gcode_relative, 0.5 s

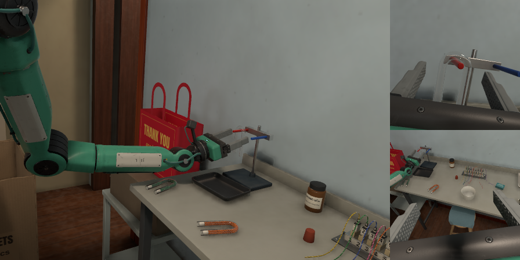R 465 -75 1402, 30 86 -41, 95 -27 13, 110. L 444 814 1037, 70 65 30, 68 -73 -1, 84. Camera 573 -222 1322, -24 93 -26, 96 28 9

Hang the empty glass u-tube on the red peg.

T1 G91 G1 X-0.3 Y0.2 Z0.1
T2 G91 G1 X-30.7 Y-37.1 Z13.1 A-2.3 B1.5 C0.0 S83.9
